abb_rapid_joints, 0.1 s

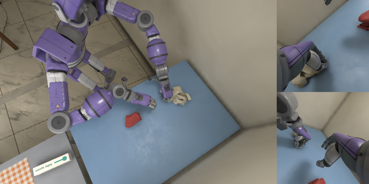R joints 80 66 -65 127 26 -60 64, 531 -209 924, 29 3 -96, 95 10 29, 54, tips 15 12 124, 21 81 125, 4 82 125, -12 82 122. L joints 111 5 -116 60 83 -25 20, 619 -96 797, 4 -3 -100, -69 72 -5, 3, tips 15 -31 125, 21 -48 125, 4 -50 125, -13 -47 121. Torso joints 404. Base. Camera 560 -478 1785, -11 35 -93, 95 32 1
T_ROB_R: MoveAbsJ [80.5,66.0,-64.5,126.6,25.9,-60.2,64.1], vmax, fine, tool0;
T_ROB_R: g_MoveTo 54.4;
T_ROB_R: Set_thumb [15.1,12.2,124.2];
T_ROB_R: Set_index [21.2,81.4,125.1];
T_ROB_R: Set_middle [3.8,81.7,125.2];
T_ROB_R: Set_ring [-12.3,82.1,121.5];
T_ROB_L: MoveAbsJ [110.9,4.5,-116.2,59.8,82.6,-24.5,20.5], vmax, fine, tool0;
T_ROB_L: g_MoveTo 3.4;
T_ROB_L: Set_thumb [14.6,-30.7,125.1];
T_ROB_L: Set_index [21.2,-47.8,124.8];
T_ROB_L: Set_middle [4.0,-50.4,124.6];
T_ROB_L: Set_ring [-12.9,-47.1,121.2];
Set_torso [404.1];
Set_base [0.0,0.0,0.0];

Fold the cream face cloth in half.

T_ROB_R: MoveAbsJ [80.5,65.9,-64.5,126.4,26.0,-60.1,64.0], vmax, fine, tool0;
T_ROB_R: g_MoveTo 54.5;
T_ROB_R: Set_thumb [15.1,12.0,124.2];
T_ROB_R: Set_index [21.2,81.6,125.1];
T_ROB_R: Set_ring [-12.2,82.3,121.5];
T_ROB_L: MoveAbsJ [110.2,4.3,-116.2,59.1,83.0,-24.3,19.9], vmax, fine, tool0;
T_ROB_L: g_MoveTo 0.2;
T_ROB_L: Set_thumb [16.6,-51.7,119.1];
T_ROB_L: Set_index [20.2,-42.8,121.8];
T_ROB_L: Set_middle [4.0,-47.4,123.6];
T_ROB_L: Set_ring [-12.8,-46.9,121.1];
